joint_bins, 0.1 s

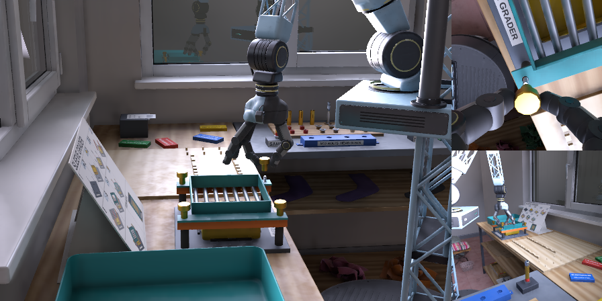R joints -32 26 21 137 -27 21 72, 333 340 152, 1 -1 -100, 100 10 1, 24, tips 0 -24 175, 30 98 175, 0 23 177, -30 95 176. Torso joints 513. Base. Camera -197 1828 627, 38 -88 -28, -92 -40 0

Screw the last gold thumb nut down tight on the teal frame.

128 128 128 128 128 128 128 15 128 128 128 128 128 128 128 128 128 128 128 128 128 128 128 128
